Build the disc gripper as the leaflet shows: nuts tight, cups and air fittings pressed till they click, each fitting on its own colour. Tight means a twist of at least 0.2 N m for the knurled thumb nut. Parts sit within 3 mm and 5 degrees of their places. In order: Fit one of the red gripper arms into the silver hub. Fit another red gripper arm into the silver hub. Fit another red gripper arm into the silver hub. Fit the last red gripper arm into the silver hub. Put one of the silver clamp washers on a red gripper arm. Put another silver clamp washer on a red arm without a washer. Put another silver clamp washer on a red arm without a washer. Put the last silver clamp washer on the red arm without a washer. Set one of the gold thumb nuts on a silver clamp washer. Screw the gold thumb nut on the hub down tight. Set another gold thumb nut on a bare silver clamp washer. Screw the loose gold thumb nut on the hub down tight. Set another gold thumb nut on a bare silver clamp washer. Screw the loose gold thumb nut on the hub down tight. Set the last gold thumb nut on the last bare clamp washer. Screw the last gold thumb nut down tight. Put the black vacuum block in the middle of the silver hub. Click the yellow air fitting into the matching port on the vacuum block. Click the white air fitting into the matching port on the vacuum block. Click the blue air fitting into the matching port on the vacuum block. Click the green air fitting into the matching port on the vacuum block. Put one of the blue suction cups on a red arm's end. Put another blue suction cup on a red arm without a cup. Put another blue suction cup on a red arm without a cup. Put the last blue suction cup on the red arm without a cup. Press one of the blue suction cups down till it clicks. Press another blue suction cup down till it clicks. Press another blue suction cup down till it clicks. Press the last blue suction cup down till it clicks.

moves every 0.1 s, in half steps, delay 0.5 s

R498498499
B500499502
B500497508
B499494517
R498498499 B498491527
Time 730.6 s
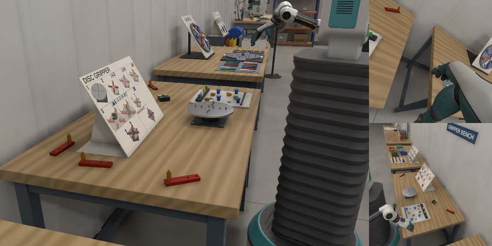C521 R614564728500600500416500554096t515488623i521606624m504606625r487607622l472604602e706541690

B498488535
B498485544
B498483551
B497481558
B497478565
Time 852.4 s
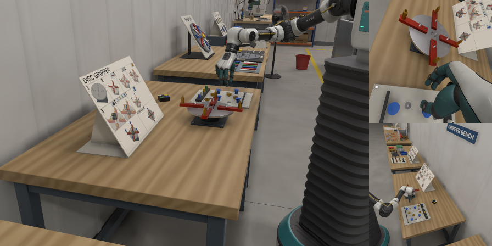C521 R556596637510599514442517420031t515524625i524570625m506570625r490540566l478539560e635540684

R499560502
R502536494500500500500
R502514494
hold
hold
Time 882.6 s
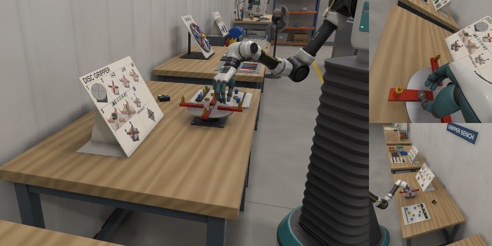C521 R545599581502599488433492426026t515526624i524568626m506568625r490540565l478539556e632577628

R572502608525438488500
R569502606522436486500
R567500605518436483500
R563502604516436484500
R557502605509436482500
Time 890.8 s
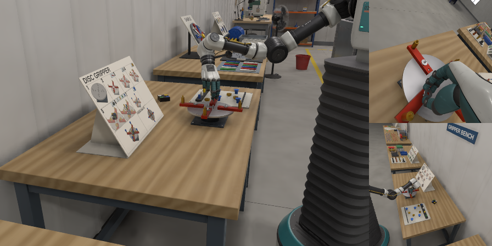C521 R534602600502600497513497401011t515533624i525558626m507560625r490543556l478542551e606555628

R506504499
R506504499
R503504499
hold
hold
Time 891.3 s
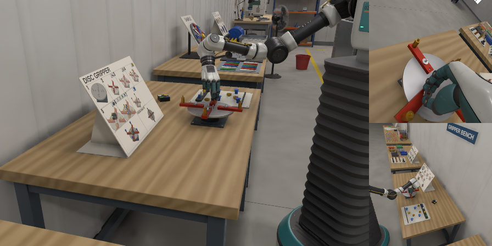C521 R534603600501600499514499401011t515533624i525558626m507560625r490543556l478542551e606555627

hold
Rt501505499i499497499m500498499
Rt499500500i500499500m500499500
Rt500498500i500502500m500502500
R503496499t500496500i500504500m500504500
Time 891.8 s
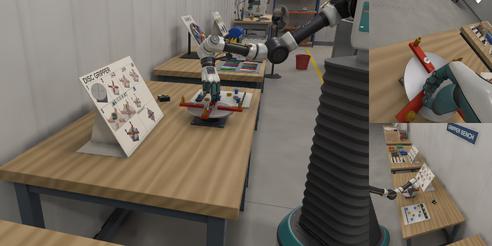C521 R534604600501600499514499401011t515533624i525558626m507560625r490543556l478542551e606556627

R503480499t500490500i500513500m500511500r500499502l500499501
R503458502500506500500t500486500i499515500m500512500r500497503l500499504
R502432518500520500500t500491500i499510500m500507500r500498506l500499503
R503418538500538500500t500497500r500499504l501499505
R502426566500554500500t500501500i500499500r500500503
R500448587500562500500r500500502l501499504
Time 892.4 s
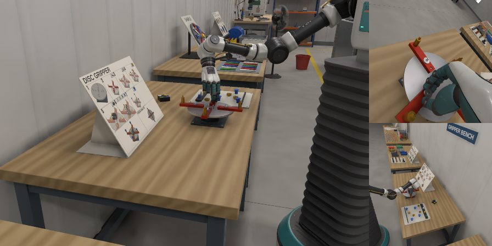C521 R534604600501600499514499401015t515531624i525560626m507563625r490543556l478542551e606556627

R498472600500568500500r500500502
R498484600499568502500r500500502
R499492595499568502500r500500502l500500501
R499494595500568500500r500500502
R499498595500568500500
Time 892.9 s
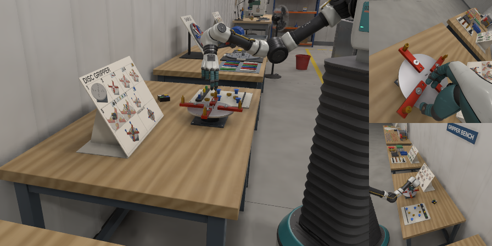C521 R534590606501600499491500400038t515520625i524574626m507573625r490540562l479540557e610557639

R498500597500568500500
R497508602500568500500
R498520600499564502500
R499544581500558500500
R501560553500546500500
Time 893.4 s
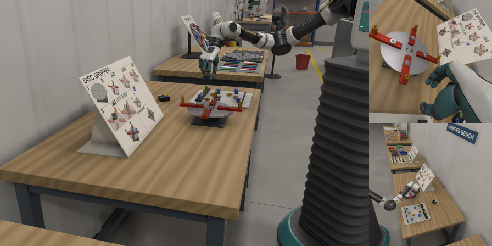C521 R533587631500600499438499422037t515521625i524572626m507573625r490540565l479539559e623551667

R502546523500528500500
R501520506
R501500498
hold
hold
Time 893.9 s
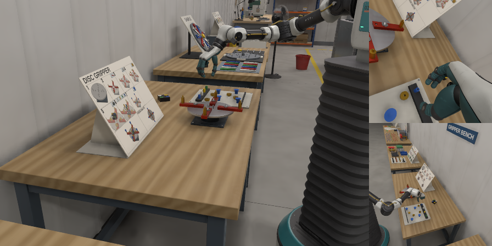C521 R531591655499600499406499466037t515521625i524572626m507573625r490540566l479539560e633540682

B502502499
B507507495
B514514489
B521522482
B529529477
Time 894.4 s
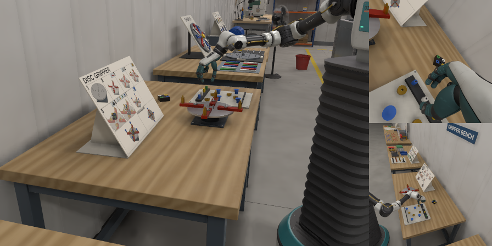C521 R531598658499600499403499477037t515521625i524572626m507573625r490540566l479539560e634545680

B535535472
B541541468
B546545464
B549547462
B550549461
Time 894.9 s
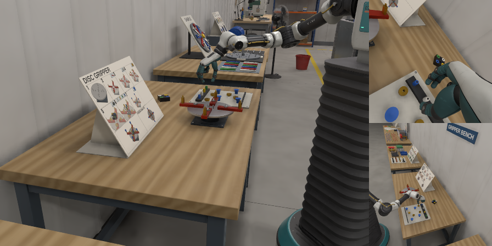C521 R532598656499600499402499481037t515521625i524572626m507573625r490540566l479539560e635545675

B551550460
B550549461
B548546462
B544543465
B540540468
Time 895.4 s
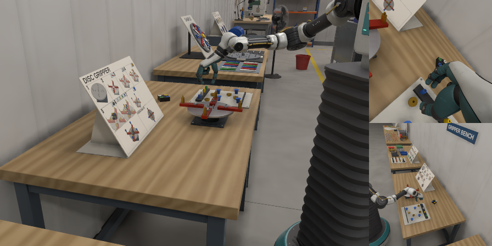C521 R530597645499600499400499493037t515521625i524572626m507573625r490540566l479539560e635545653

B534534473
B528528478
B521521484
B513513489
B506505495
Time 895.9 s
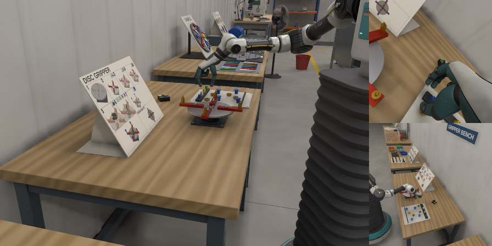C521 R528598635499600499400499507037t515521625i524572626m507573625r490540566l479539560e633545628

hold
hold
hold
hold
hold
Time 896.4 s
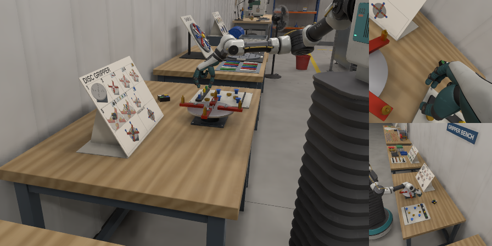C521 R526598630499600499401499513037t515521625i524572626m507573625r490540566l479539560e630545615

hold
hold
hold
R513476506498512496500
R525460517495524489500
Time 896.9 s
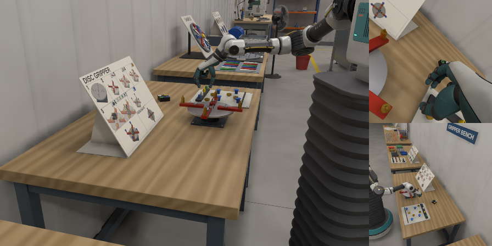C521 R526598630499600499401499513037t515521625i524572626m507573625r490540566l479539560e630545614

R541462532492542483500
R550482543491556482500
R554496553492566483500
R552500559497568486500
R550504562501568491500
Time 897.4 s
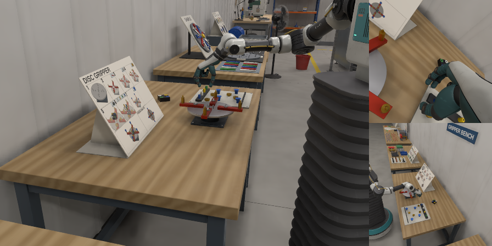C521 R527595631501600498402501518037t515521625i524572626m507573625r490540566l479539560e631544615

R549508567503568495500
R550512569507568497500
R552518570509568501500
R557526569514568504500
R564534569516568506500
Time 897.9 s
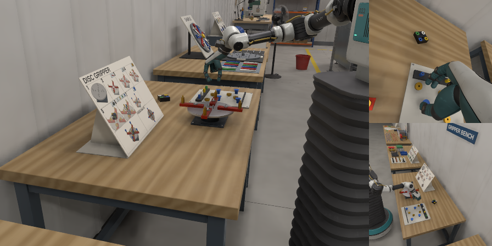C521 R539593643511599490423515562037t515521625i524572626m507573625r490540566l479539560e633530622

R569544563516564506500
R567552554517558504500
R545558533512538503500
R521558512
R506538499503504499500
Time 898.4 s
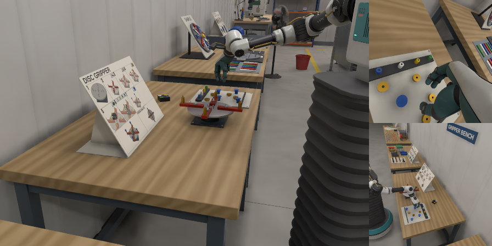C521 R551598662504600492470509595037t515521625i524572626m507573625r490540566l479539560e635531621

R501514496
hold
hold
hold
hold
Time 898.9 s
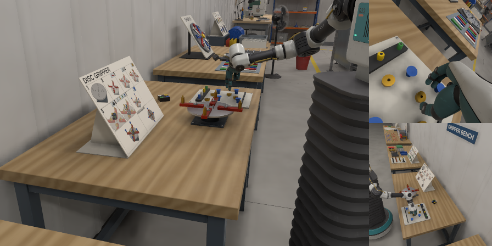C521 R562612672499600500504500600037t515521625i524572626m507573625r490540566l479539560e636546615

hold
R499496497
hold
hold
R501496496
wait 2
R503510499
R503522499
R504526498
